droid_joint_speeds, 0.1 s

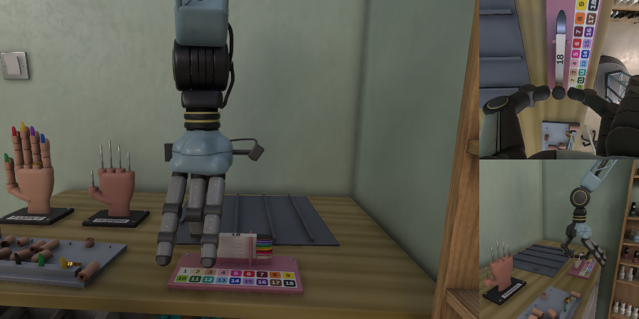R joints 91 46 42 126 -62 33 -165, 348 -424 72, -1 0 -100, -96 26 1, 29, tips 0 -28 158, 30 124 158, 0 25 160, -30 124 157. Torso joints 541. Base. Camera -134 -397 284, 97 -18 -18, -18 -98 0

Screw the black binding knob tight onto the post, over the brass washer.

[-0.07, -0.05, -0.11, 0.00, 0.11, -0.08, 0.44, 0.87, 0.000, 0.020, 0.000, 0.000, 0.000, 0.000, 0.000, -0.020, 0.000, 0.000, 0.000, 0.000, 0.000, 0.000, 0.000, 0.00]
